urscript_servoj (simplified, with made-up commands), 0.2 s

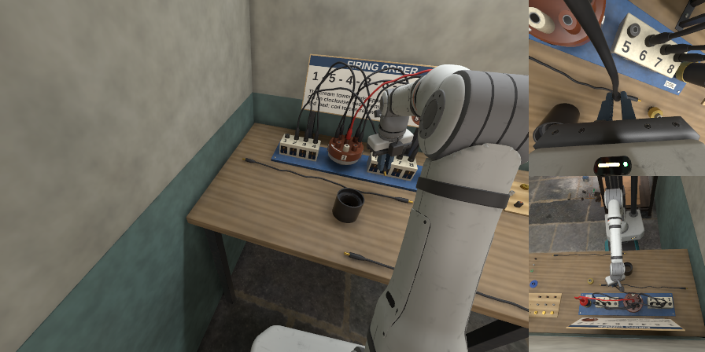R joints 5 28 89 -12 58 -20, 644 -93 112, 7 -19 -98, 35 -92 20, 13. Torso joints 362. Base. Camera 5 167 599, 72 15 -68, 21 -98 0
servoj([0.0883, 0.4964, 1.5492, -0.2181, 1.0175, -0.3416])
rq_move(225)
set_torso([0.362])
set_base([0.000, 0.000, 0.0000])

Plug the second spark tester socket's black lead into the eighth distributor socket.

servoj([0.0740, 0.4617, 1.5721, -0.1681, 0.9070, -0.2503])
rq_move(255)
set_base([0.000, 0.000, -0.0001])
